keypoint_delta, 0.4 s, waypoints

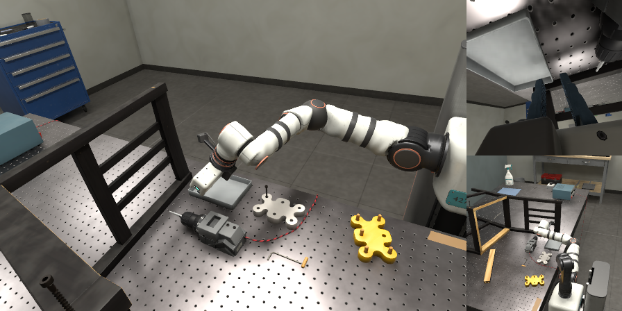R -125 563 689, -44 86 26, -51 0 -86, 28. Camera 627, -5 56 82, 100 10 0

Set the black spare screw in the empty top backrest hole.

R498528499496499493503499505
